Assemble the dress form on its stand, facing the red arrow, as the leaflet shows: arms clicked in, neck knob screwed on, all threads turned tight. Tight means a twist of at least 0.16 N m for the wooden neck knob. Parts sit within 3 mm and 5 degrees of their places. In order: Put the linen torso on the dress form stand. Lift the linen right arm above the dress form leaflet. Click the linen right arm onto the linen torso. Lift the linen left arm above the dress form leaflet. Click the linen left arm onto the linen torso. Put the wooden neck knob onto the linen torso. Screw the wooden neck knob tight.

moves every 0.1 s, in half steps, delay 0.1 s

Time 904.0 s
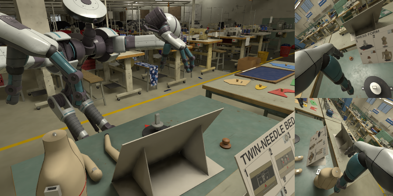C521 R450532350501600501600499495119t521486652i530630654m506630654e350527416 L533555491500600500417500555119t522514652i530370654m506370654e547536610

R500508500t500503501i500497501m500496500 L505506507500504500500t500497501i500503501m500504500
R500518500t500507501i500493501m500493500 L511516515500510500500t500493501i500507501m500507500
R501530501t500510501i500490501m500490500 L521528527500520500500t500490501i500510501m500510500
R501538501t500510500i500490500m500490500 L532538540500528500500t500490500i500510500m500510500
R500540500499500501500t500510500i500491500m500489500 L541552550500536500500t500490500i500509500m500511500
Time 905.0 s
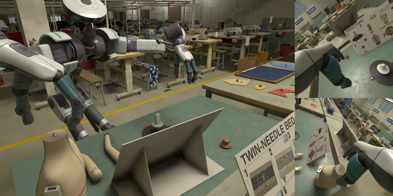C521 R450544350500600500600500495082t522507653i530610655m506609654e345530417 L549576512501600501455500589087t521495654i530387655m506388654e545552645

Rt500501500i500500499m500499500 L547562559499542501500t501487500i500509500m500505500e478524578
Ri500497500m500498500 L547560559499542501500t500501500i500499500m500501500e478524569
Rt500498500i500499500 L541554553500538500500t500502499i500500499m500501500e481520550
L536546544500532500500e486516536
L526534531500522500500i500501500
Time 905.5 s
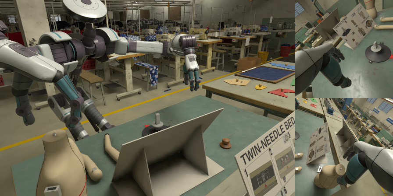C521 R450543350500600500600500495077t522509653i530607655m506607654e345530417 L560591526501600500489500599083t521494653i530390654m506390654e540558661

L517522520501514501500t500501500
L508508510501508501500
R500500500 L501502501
hold
hold
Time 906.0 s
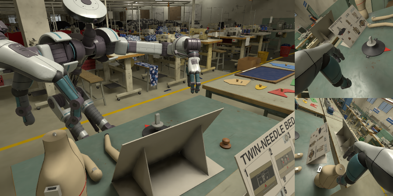C521 R450544350500600500600500495077t522509653i530607655m506607654e345531416 L562594529500600500496500600084t521495653i530390655m506390654e539559663

R503508500t500502500i500499500m500498500
R503516500t500505500i500495500m500495500
R504528498m500495500
R503538497t500505500i500495500m500495500
R501544499t500504500i500495500m500495500
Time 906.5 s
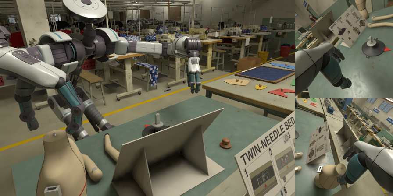C521 R450549349500600500600500495067t522514653i530602655m506602655e344532417 L562594529500600500496500600084t521495653i530390655m506390654e539559663

R501542499t500504500i500495500m500495500
R500532500t500504500i500495500m500495500
R500520500t500504500i500495500m500495500
R500510500t499504500i500495500m500495500
Rt499504500i500495500m500495500
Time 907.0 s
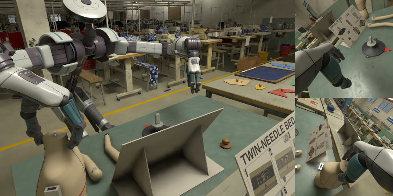C521 R451557349500600500600500495053t522520653i530594655m506593655e343535417 L562594529500600500496500600084t521495653i530390655m506390654e539559663

Rt500504500i500495500m500495500
Rt500499500i500495500m500495500
Rt500499500i500495500m500495500
Rt500501500i500499500m499500500
Rt501516498i500493498m500497499
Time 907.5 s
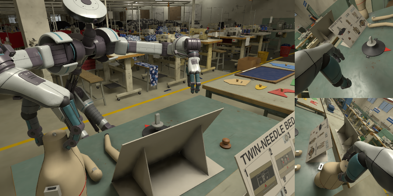C521 R451557349500600500600500495047t521521653i530589655m506588655e343535417 L562594529500600500496500600084t521495653i530390655m506390654e539559663

Rt502529494i500485496m500493497
Rt503537490i500478494m501489496
hold
Rt503535490i499476493m500487496
hold
R500498500
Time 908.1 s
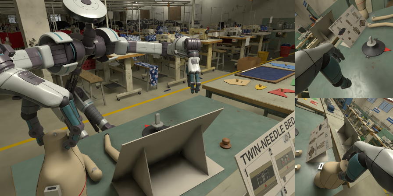C521 R450557349500600500600500495042t522525653i530588654m505587654e342535417 L562594529500600500496500600084t521495653i530390655m506390654e539559663

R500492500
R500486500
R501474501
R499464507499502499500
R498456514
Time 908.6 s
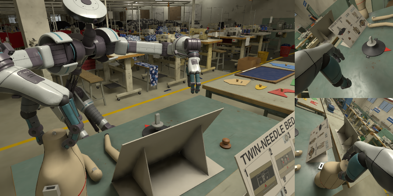C521 R451554349500600501600500495042t522525653i529588654m505587654e343534417 L562594528500600501496499600084t521495653i530390655m506390654e539559663

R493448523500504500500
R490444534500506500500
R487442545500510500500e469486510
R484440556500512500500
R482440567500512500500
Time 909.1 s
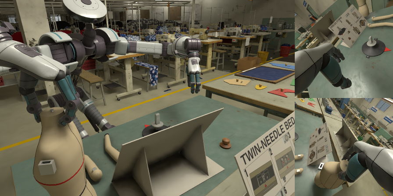C521 R448541357501600500599499489019t523539650i529575651m505582653e337531419 L562594528500600500496500600084t521495653i530390655m506390654e539558663

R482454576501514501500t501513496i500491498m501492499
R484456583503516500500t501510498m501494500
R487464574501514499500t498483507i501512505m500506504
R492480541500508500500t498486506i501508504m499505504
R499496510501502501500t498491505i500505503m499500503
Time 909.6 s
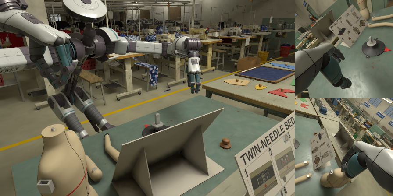C521 R444529377501600499597499476007t522547650i530573653m506575653e328531422 L562594529500600500496500600084t521495653i530390655m506390654e539559663

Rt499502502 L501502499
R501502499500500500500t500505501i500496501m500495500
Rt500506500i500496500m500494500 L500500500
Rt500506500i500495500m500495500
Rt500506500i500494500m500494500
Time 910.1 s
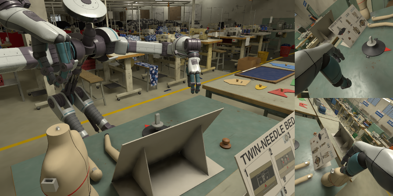C521 R444529377501600499597499476003t521547654i530572655m505569655e328531422 L562594529500600500496500600084t521495653i530390655m506390654e539559663

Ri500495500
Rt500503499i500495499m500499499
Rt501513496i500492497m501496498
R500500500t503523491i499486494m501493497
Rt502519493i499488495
